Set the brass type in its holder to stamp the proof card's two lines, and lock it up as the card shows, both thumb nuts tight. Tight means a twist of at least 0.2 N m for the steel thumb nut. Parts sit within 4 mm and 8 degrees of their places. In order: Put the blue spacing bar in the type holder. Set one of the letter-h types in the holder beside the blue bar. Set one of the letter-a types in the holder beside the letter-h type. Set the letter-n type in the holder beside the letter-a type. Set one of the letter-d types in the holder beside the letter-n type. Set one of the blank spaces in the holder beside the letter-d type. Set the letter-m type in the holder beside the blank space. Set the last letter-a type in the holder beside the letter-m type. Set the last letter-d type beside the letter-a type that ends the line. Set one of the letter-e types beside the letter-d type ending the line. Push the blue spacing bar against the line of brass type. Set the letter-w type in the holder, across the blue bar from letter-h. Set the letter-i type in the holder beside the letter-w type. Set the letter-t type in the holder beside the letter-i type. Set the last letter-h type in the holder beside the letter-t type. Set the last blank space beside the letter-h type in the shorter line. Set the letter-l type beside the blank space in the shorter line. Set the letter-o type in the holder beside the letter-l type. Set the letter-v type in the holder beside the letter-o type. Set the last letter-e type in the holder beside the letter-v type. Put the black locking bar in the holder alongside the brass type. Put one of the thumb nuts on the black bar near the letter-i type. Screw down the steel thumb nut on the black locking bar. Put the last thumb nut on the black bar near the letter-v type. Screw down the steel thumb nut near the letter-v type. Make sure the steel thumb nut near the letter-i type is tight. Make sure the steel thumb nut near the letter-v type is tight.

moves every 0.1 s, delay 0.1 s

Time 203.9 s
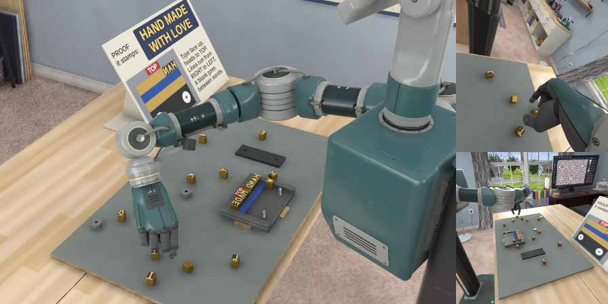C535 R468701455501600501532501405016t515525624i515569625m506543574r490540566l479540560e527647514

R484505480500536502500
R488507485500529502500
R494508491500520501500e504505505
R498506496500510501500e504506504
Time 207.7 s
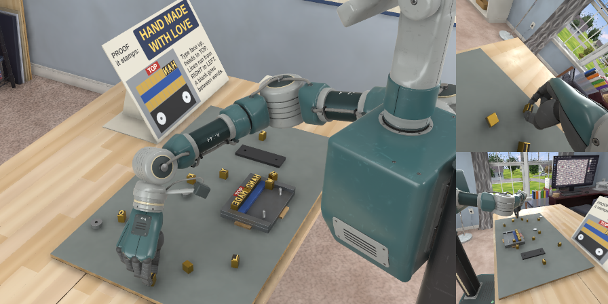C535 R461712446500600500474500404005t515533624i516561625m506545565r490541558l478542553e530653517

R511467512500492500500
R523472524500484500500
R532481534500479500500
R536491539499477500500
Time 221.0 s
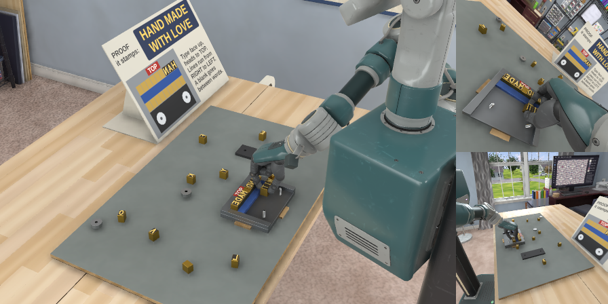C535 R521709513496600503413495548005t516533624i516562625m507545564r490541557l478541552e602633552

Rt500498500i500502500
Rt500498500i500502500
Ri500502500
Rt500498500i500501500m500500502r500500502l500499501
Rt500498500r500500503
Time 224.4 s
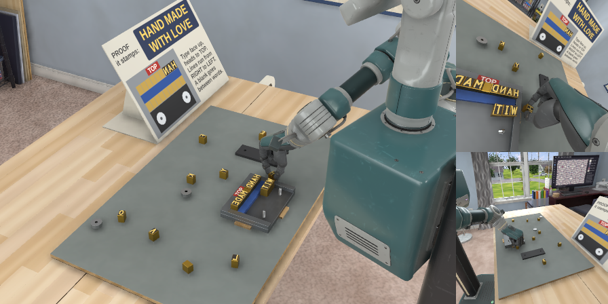C535 R526711530500600500435500576004t515533625i516561626m506543574r490541565l478539560e609632551

hold
Rt500508498i501492498m500500497
Rt501508498i501493498m500500497r500500497l501500497
Rm500500497
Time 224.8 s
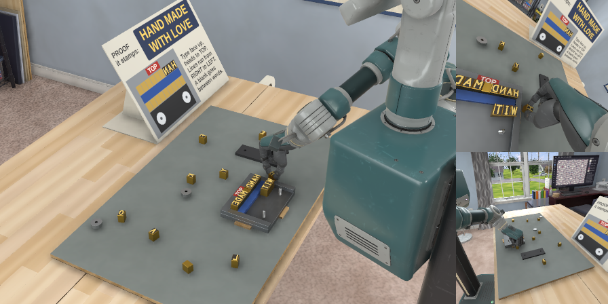C535 R526711530500600500435500576002t515534624i516559625m506543572r490541563l479539557e609632551

Rm500500497r500500497
Rm500500497r500501497l500501498
R500498498
R500492499m500500497
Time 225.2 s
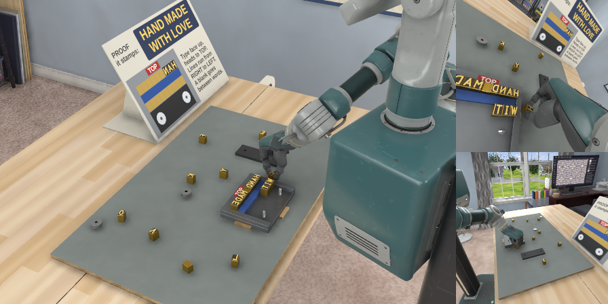C535 R526711530500600500435500576002t515534625i516559625m507544568r490541559l479539554e609632551

R500485499m500501498r500501499l500501499
R503479502
R506478505
R509492509
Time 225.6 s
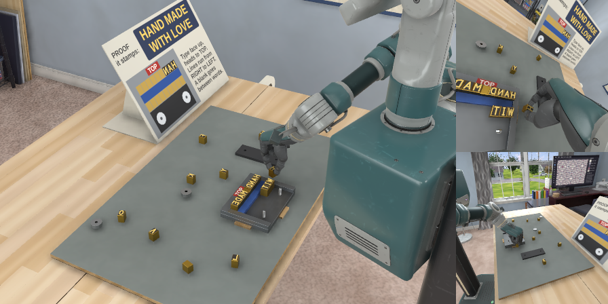C535 R527706530500600500435500576003t515534625i516559625m507544565r490542558l478541553e612630551

R510509510
R507517507
R503515502
R500511499
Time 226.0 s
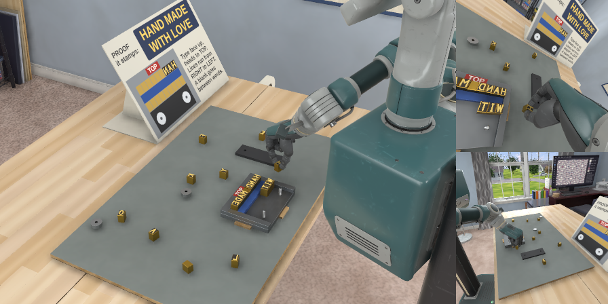C535 R530707534500600500435500576003t515534625i516559625m507545565r490542558l478541553e618631549

R500509498
R500505498e498499500
hold
R499499499
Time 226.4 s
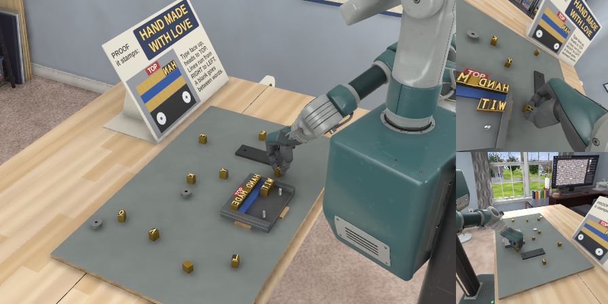C535 R530711534500600500435500576003t515534625i516559625m507545565r490542558l478541553e617632550

hold
Rt501506498i501495498
Rt500502500i500498500
Rt500499500i500501500
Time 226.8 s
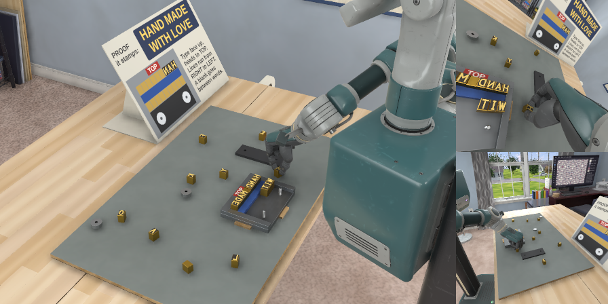C535 R530711535500600500435500576003t515534624i516559625m507545565r490542558l478541553e616632550

Rt500498500i500501500
Rt500498500i500502500
Rt500498500i499503500
Rt500496500i499505500m500500501r500500501l500500501
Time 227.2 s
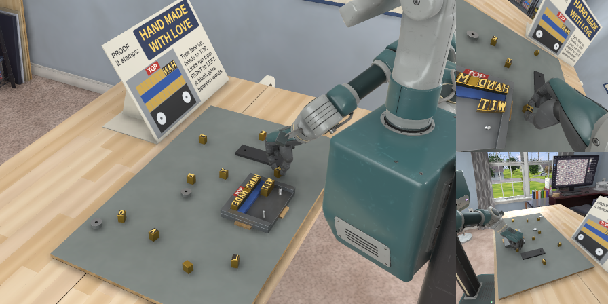C535 R530711535500600500435500576006t515532625i516560626m507545565r490542558l478541553e616632550

Rm500500502r500499504l500500503
Rm500497505l500499503
Rm500498505r500500504l500500503
Rm500500503r500501503l500500502
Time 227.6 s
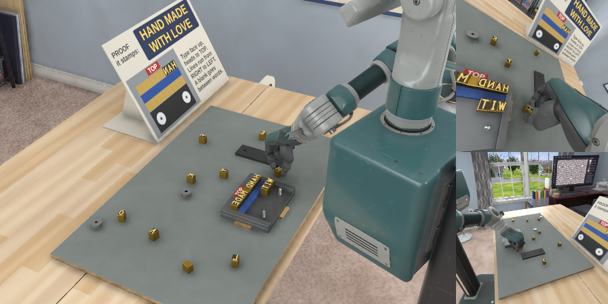C535 R530711535500600500435500576011t515528625i515565626m507544567r490541561l478541555e616632550

R500497499m500500502r500500502l500500502
R500494499m500500502r500500502
R500488498m499500502l500500501
R500485498500502500500t500498500i500502500m499500502r500500502l501500501
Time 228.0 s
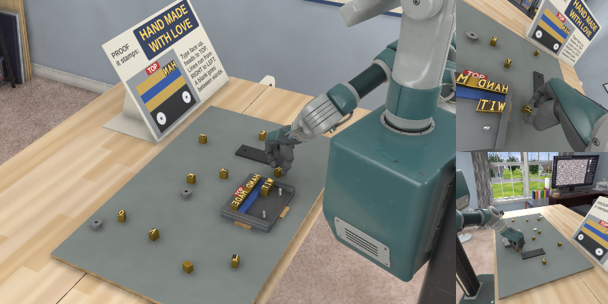C535 R530710535500600500435500576011t515528625i515565626m507543571r490541564l478540557e617631549

R500488498500509500500t500497500i500503500r500499501
R500494498500517500500m500501502r500499501
R499498498501526500500r500499501l500499501
R499498499501533500500
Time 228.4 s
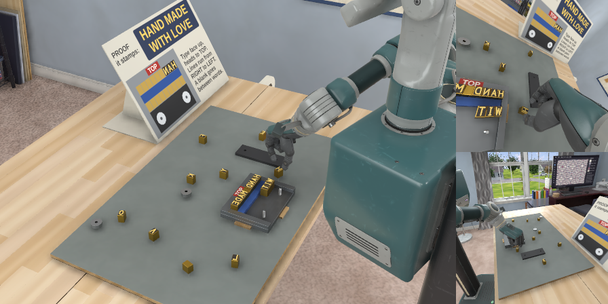C535 R530706534499600500444500583015t515525625i515568626m506543573r490541565l479540558e614630550

R499498499500537500500
R500498499500537500500e463503503
R500498499501537499500
R500497498501537499500
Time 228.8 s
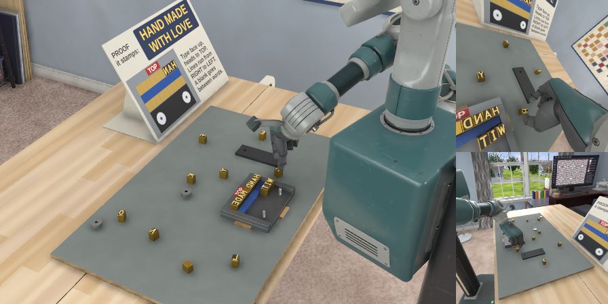C535 R530705535499600500483500599016t515525625i515569626m506544574r490540566l478539559e600632552

R500498497500537499500
R500498498500536500500
R499499498500536500500
R499499498500535500500
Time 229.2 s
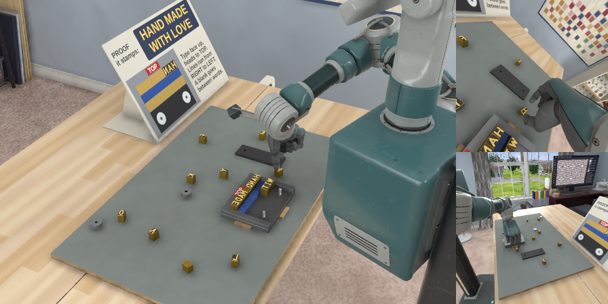C535 R530705534500600500540500592016t515525625i515569626m506544574r490540566l478539559e587635552

R499499498500529500500
R499499498501520500500
R500500498500511500500
R500499498500504500500
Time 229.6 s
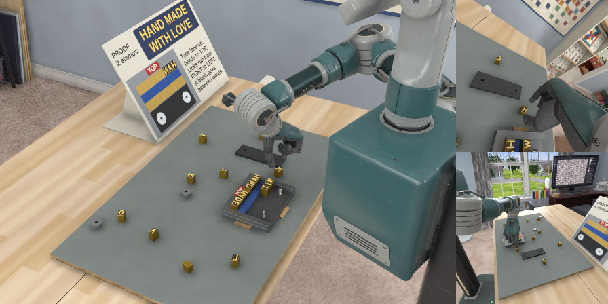C535 R530704534500600501573500568016t515525625i515569626m506544574r490540566l478539559e582639551

R500499499
hold
hold
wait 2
R501508500500499500500e499495500
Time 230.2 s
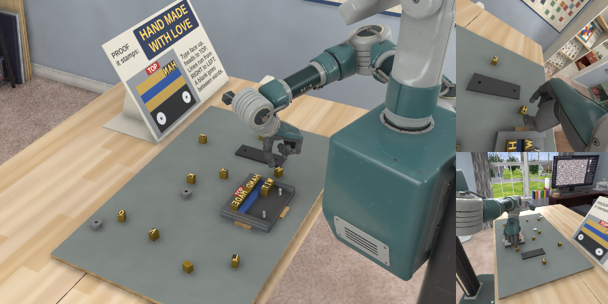C535 R530704534500600500576500565016t515525625i515569626m506544574r490540566l478539559e582639551

R503516501500497500500e498491500
R503517501e498493500
R501514499e498498500
R500508499e499500500
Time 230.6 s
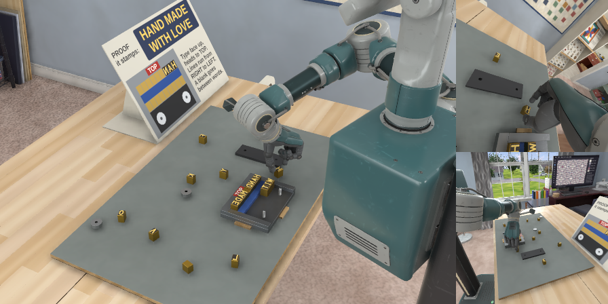C535 R530709535500600500574500567016t515525625i515569626m506544574r490540566l478539559e581637551

hold
hold
Rt500504500i500496500
Rt500506500i500494500
